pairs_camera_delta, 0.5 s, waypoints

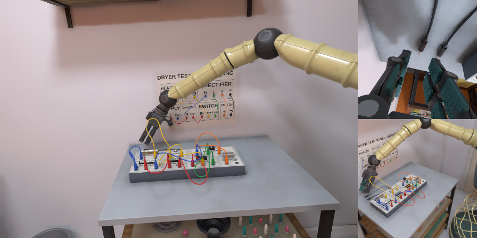R -163 95 1148, -49 82 28, -5 29 -95, 33. Camera 499, -6 -95 -30

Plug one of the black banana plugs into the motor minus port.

position x=+1 y=+44 z=+13 rotation rx=+0.4 ry=+0.3 rz=+0.4 grip=-9
